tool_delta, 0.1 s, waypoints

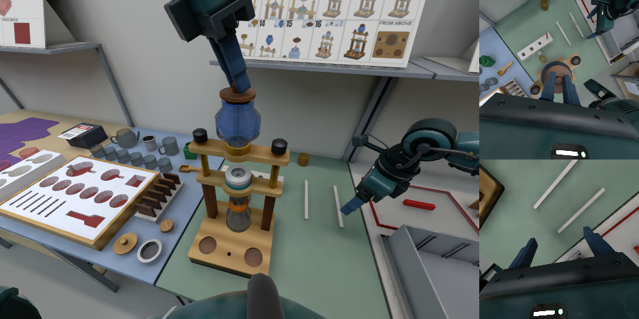R 300 372 297, -13 98 16, 74 -1 68, 90. L -2 78 288, 35 92 18, 47 0 -88, 15. Base. Head 6 39. Camera 1277, 0 63 78, 100 0 0

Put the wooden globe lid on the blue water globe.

R500500500500501500500 L498500505499501501485 B500500500 E498500
